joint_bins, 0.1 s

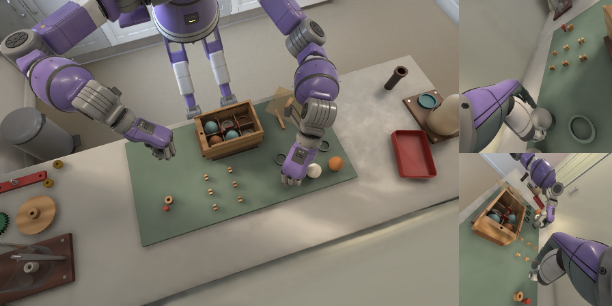R joints 122 61 -85 101 98 -57 -37, 565 -206 167, 29 -11 -95, 35 94 0, 0, tips 15 36 124, 16 57 126, 6 44 74, -10 40 66. L joints 96 23 -50 59 64 -65 -30, 702 133 60, 13 11 -98, -64 77 0, 28, tips 15 -17 125, 15 -77 126, 7 -43 74, -10 -40 66. Torso joints 396. Base. Camera 888 -88 825, -38 8 -92, 30 95 -4

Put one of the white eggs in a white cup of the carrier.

128 128 128 128 128 128 128 0 128 128 128 128 128 128 128 128 128 128 128 128 128 128 128 128 128 128 128 52 128 128 128 128 128 128 128 128 128 128 128 128 128 128 128 128
